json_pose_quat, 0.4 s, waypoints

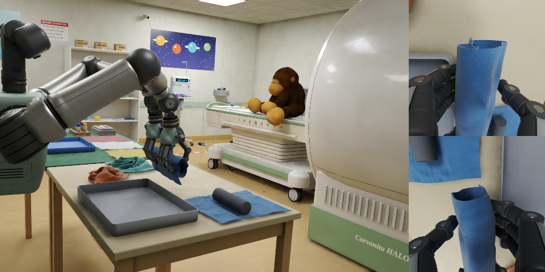R 577 46 927, 17 3 -98, -98 -13 -17, 50, tips 0 -37 145, 23 24 146, 0 31 147, -23 30 147. L 564 186 925, 16 2 -99, 98 12 16, 51, tips 0 39 145, 23 -27 146, 0 -30 147, -23 -30 147. Base. Camera 111 -1174 1233, 42 89 -15, 91 -42 5
{"right": {"position": [0.577, 0.046, 0.927], "rotation": [0.067, -0.748, 0.657, -0.056], "gripper": 0.050, "thumb": [0.000, -0.037, 0.145], "index": [0.023, 0.024, 0.146], "middle": [0.000, 0.031, 0.147], "ring": [-0.023, 0.030, 0.147]}, "left": {"position": [0.564, 0.186, 0.925], "rotation": [0.053, 0.660, 0.747, 0.062], "gripper": 0.051, "thumb": [0.000, 0.039, 0.145], "index": [0.023, -0.027, 0.146], "middle": [0.000, -0.030, 0.147], "ring": [-0.023, -0.030, 0.147]}, "base": [0.000, 0.000, 0.000]}

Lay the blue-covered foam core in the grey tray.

{"right": {"position": [0.578, 0.046, 0.927], "rotation": [0.067, -0.746, 0.660, -0.056], "gripper": 0.035, "thumb": [0.000, -0.028, 0.143], "index": [0.023, 0.023, 0.146], "middle": [0.000, 0.024, 0.146], "ring": [-0.023, 0.024, 0.146]}, "left": {"position": [0.563, 0.186, 0.925], "gripper": 0.037, "thumb": [0.000, 0.029, 0.144], "index": [0.023, -0.024, 0.146], "middle": [0.000, -0.024, 0.146], "ring": [-0.023, -0.024, 0.145]}, "base": [-0.010, 0.000, 0.000]}
